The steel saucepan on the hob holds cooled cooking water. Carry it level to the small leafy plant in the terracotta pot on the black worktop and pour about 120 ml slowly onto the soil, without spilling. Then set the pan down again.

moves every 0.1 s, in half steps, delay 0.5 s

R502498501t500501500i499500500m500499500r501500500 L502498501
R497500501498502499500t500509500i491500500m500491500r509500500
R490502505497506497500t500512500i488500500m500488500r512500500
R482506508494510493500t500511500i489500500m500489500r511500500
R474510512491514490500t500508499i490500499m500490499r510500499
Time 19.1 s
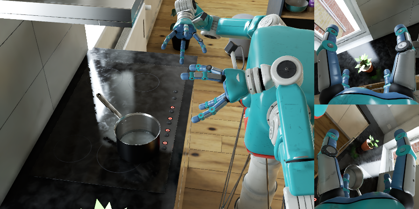C540 R522680539493528404400491505126t500427623i572500623m500572623r428500623e561712634 L521643429407534514502467594126t500573623i573500623m500427623r427500623e576669365

R466516517488518487500t500506500i490500500m500490500r510500500
R458522520485522484500t500505500i496500500m500496500r504500500
R455528523483526483500t500506500i496500500m500496500r504500500
R451536526483526483500t500500501i491500500m500491500r509500500
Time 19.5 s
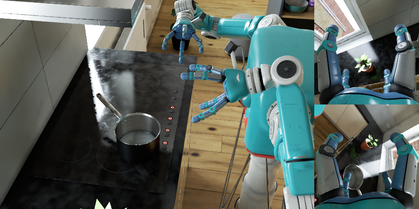C540 R519681540489525404401495510107t500440623i560500624m500560624r440500624e562713634 L521643429407534514502467594126t500573623i573500623m500427623r427500623e576669365

R451542526483526483500t500513500i472500496m500472496r528500496
R450544526481528482500t500501500i498500500m500498500r502500500
R450548526481528482500t500501499i507500500m500507500r493500500
R451554526483526483500
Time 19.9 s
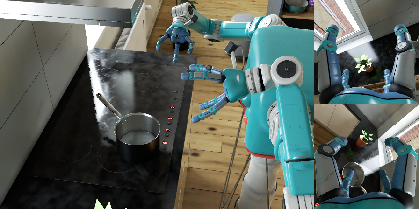C540 R509687545475516405404509527093t500447623i553500623m500553623r447500623e567719635 L521643429407534514502467594126t500573623i573500623m500427623r427500623e576669365

R451560526484526481500
R452562525484528481500t500499500
R453566523483528483500
R455570523481528482500
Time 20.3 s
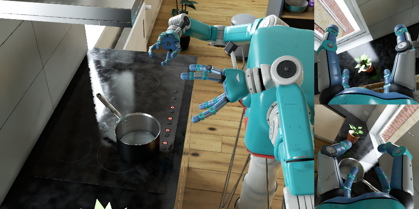C540 R499696550460509409412525541080t500450624i544500623m500544623r456500623e573726634 L521643429407534514502467594126t500573623i573500623m500427623r427500623e576669365

R455574522482526480500
R455576517483526483500
R460572510486522486500
R468564505490518488500 L501498498
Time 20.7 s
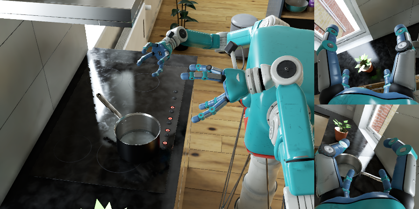C540 R486711556442504419428544554089t500448623i551500623m500551623r449500623e577734631 L521643429407534514502467594126t500573623i573500623m500427623r427500623e576669365

R477552500495512492500
R484536496
R491520496
hold
